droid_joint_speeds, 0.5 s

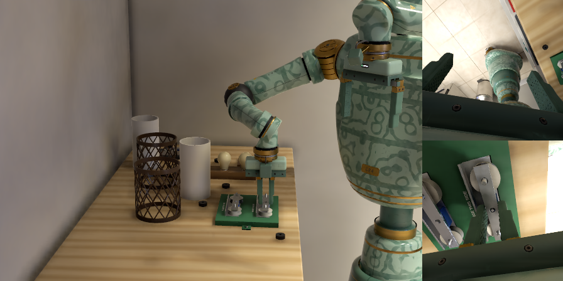R joints 64 41 -80 111 -147 105 -9, 401 -159 941, 0 3 -100, -70 71 2, 18. L joints 127 36 -107 75 157 -123 80, 517 253 1280, 0 0 -100, 0 -100 0, 110. Torso joints 411. Base. Camera 1572 1026 1593, -61 -74 -28, -77 63 0

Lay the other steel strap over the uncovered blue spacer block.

[0.00, 0.00, -0.01, 0.00, 0.00, 0.01, 0.00, 0.70, 0.00, 0.00, 0.00, 0.00, 0.00, 0.00, 0.00, 0.00, 0.000, 0.000, 0.000, 0.000]
